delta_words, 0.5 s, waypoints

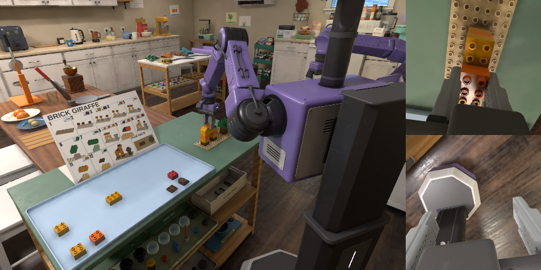R 502 327 1047, 0 100 0, 94 0 33, 94. L 22 517 1094, 0 100 0, 76 0 -65, 31. Base. Camera 618, -1 46 89, 100 2 0

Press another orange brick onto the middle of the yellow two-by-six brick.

R left 1 away 1 tipaway 0 L down 7 tipaway 0 close 9 B500500500
